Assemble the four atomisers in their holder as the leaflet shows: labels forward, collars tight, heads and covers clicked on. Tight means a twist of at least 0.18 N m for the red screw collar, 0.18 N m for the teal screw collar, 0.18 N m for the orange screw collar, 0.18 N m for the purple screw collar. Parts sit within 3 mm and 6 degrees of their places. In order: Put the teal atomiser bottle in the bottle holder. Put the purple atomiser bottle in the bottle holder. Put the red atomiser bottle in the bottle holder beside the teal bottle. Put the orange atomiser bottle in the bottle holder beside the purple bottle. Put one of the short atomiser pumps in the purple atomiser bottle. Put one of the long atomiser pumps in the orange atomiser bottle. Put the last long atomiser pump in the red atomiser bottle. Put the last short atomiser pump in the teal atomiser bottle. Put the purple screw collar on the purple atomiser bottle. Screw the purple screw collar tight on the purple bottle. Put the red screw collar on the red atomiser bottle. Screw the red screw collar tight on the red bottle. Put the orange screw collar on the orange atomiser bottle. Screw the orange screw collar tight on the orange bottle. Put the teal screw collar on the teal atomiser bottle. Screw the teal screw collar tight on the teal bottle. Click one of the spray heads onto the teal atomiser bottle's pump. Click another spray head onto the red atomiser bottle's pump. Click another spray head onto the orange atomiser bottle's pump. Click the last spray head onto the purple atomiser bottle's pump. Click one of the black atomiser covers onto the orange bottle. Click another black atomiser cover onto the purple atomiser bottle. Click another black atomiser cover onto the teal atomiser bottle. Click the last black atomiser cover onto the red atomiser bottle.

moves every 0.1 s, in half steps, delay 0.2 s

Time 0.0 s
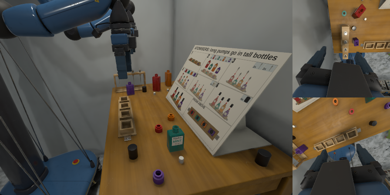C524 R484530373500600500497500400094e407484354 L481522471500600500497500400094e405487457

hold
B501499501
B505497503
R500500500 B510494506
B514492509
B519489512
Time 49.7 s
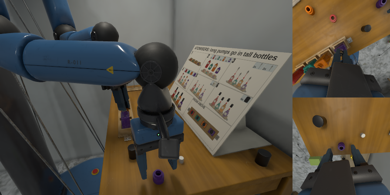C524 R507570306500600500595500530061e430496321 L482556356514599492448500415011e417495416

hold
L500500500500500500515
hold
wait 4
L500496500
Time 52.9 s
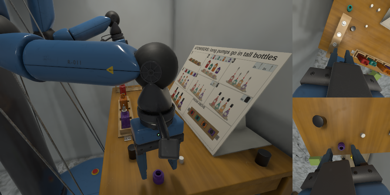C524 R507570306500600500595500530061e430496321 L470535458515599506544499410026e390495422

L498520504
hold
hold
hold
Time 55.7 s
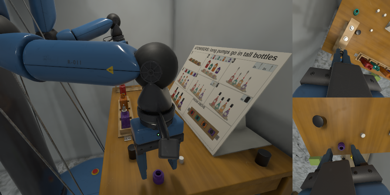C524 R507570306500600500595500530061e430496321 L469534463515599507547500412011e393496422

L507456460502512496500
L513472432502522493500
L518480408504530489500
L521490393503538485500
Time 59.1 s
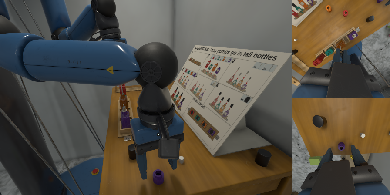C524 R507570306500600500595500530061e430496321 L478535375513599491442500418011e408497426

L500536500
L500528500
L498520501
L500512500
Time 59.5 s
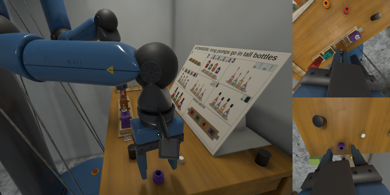C524 R507570306500600500595500530061e430496321 L479545375513599491442500418011e406497427

L500506500
hold
hold
hold
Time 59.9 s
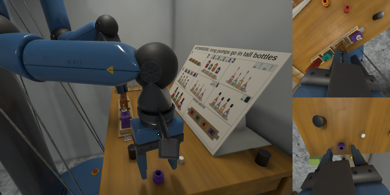C524 R507570306500600500595500530061e430496321 L479549375513599491442500418011e406497427

L499498498500500500516
hold
L500500500
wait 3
L500488500
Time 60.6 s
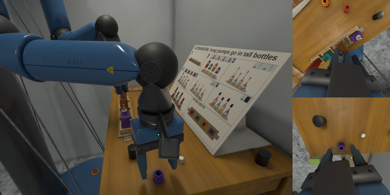C524 R507570306500600500595500530061e430496321 L478549375513599491442500418026e406497427

L500468500
L501454512500498500500
L500452530500492500500
L500456556500484500500
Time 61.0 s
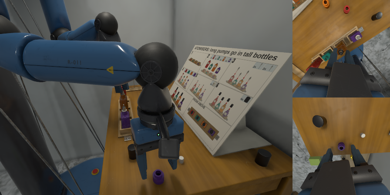C524 R507570306500600500595500530061e430496321 L478545375513599491442500418027e406497427

L501462583500476500500
L502470602500470500500
L502478614502464499500
L500484618503460500500
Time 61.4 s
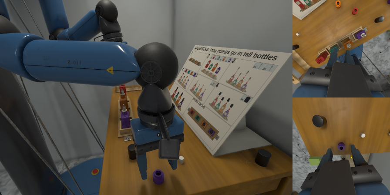C524 R507570306500600500595500530061e430496321 L479536387514599492452500412027e402497429

L499488620501458502500
R500500500 L500494621501456502500
L501498623503456500500
L501502623503458500500
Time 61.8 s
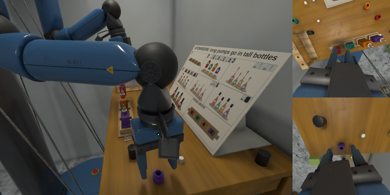C524 R507570306500600500595500530061e430496321 L479532410516599495475499403027e395496430

L501504623502458499500
L501508620503460500500
L502512614503464500500
L505518602503470500500
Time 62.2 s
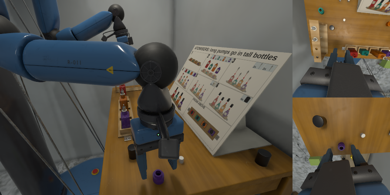C524 R507570306500600500595500530061e430496321 L479531440516599501512499401027e394496426

L505526582503478500500
L504532555503486500500
L501534527503492500500
L501526512
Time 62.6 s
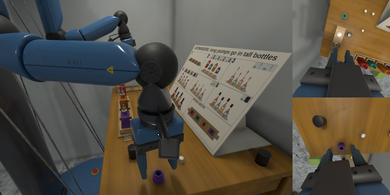C524 R507570306500600500595500530061e430496321 L480535462515599505534499406027e401497426

L500512503
hold
L500500500
hold
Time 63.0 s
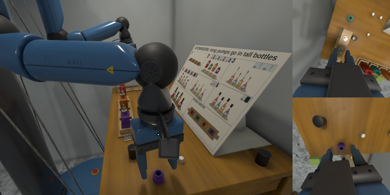C524 R507570306500600500595500530061e430496321 L480541465515599506537500407027e401497427

hold
L500520500
L500538500
L500536500
L500526500
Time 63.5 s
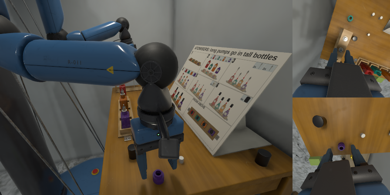C524 R507570306500600500595500530061e430496321 L480543465515599506537500407027e401497426

L500514500
L500504500
hold
hold
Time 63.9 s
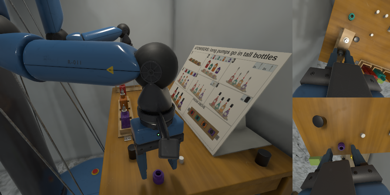C524 R507570306500600500595500530061e430496321 L481549465515599506537500407027e400497426

L500500500500498500473
hold
hold
hold
hold
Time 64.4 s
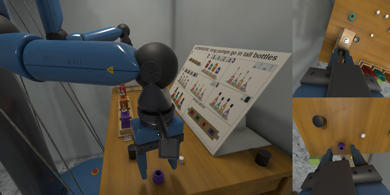C524 R507570306500600500595500530061e430496321 L481549465515599506538500407015e400497426

hold
L500488500
L500466500
L500440500500502500500
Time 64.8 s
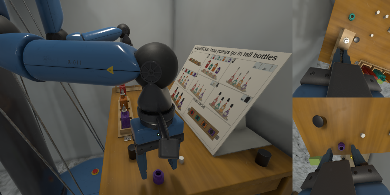C524 R507570306500600500595500530061e430496321 L481549465515599506538500407011e400497426

L500418500
L500408500
L500408500
L500422490502502496500
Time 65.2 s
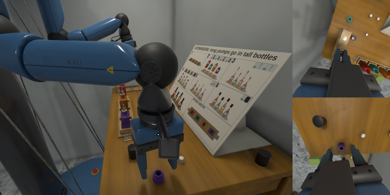C524 R507570306500600500595500530061e430496321 L481534465515599507537500407011e402497427

L500440470505508486500
L496458445509514475500
L493470422512518466500
L486482403508524468500
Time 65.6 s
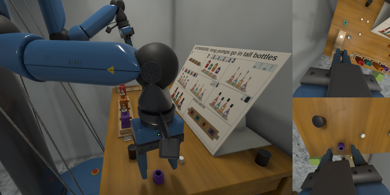C524 R507570306500600500595500530061e430496321 L481518461523597509533501406011e403497428

L479494387501528479500
L478504383497528500500
L476508387493528523500
L478512399492522536500
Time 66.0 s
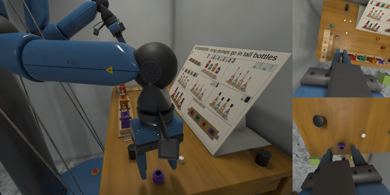C524 R507570306500600500595500530061e430496321 L477515439541591507516501401011e381494424

L483514415497514535500
L488516439500508526500
L492524466498504514500
L493522485499500506500
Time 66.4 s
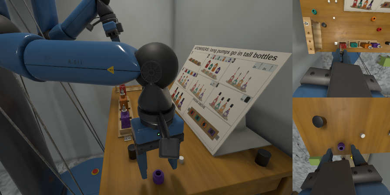C524 R507570306500600500595500530061e430496321 L472518418521598501502500400011e388495431

hold
L500502500
hold
hold
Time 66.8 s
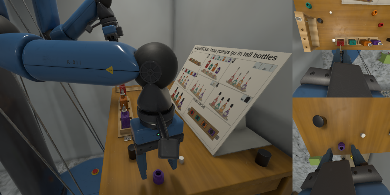C524 R507570306500600500595500530061e430496321 L471521415516599500501500400011e390496431

hold
hold
hold
L498520501
